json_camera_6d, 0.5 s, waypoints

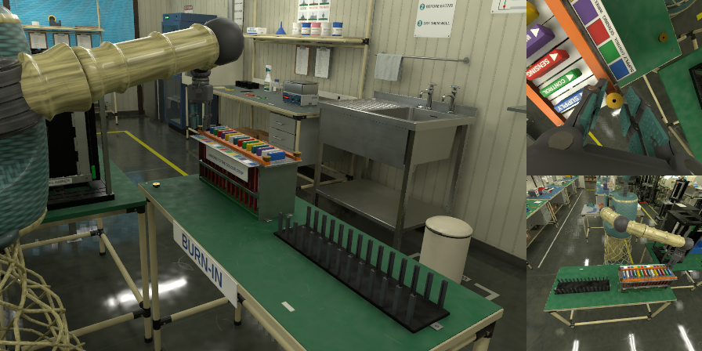R -237 -196 1566, -4 95 31, -97 -12 22, 32. Base. Camera 538, 4 -95 -32
{"arm": {"position": [-0.237, -0.196, 1.566], "rotation": [-0.250, 0.290, -0.924, -0.967, -0.118, 0.225], "gripper": 0.032}, "base": [0.000, 0.000, 0.000]}

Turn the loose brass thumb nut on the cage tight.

{"arm": {"position": [-0.237, -0.195, 1.567], "rotation": [-0.249, 0.290, -0.924, -0.968, -0.118, 0.224], "gripper": 0.000}, "base": [0.000, 0.000, 0.000]}
